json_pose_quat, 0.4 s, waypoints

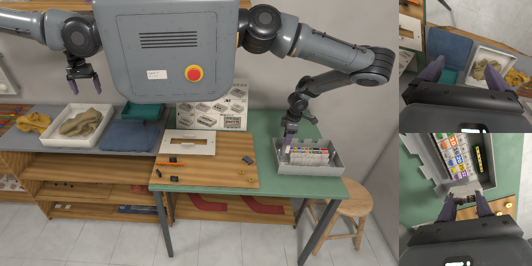R 195 -484 149, 0 1 -100, -97 25 0, 44. L 310 436 378, 0 0 -100, 0 100 0, 94. Base. Camera -668 -64 926, 77 0 -64, -2 -100 -3
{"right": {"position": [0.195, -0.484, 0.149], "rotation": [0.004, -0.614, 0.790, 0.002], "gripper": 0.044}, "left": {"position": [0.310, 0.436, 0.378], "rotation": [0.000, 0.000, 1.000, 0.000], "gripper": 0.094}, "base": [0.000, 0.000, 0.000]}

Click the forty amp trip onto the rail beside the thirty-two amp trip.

{"right": {"position": [0.197, -0.496, 0.150], "rotation": [0.003, -0.670, 0.742, -0.002], "gripper": 0.034}}
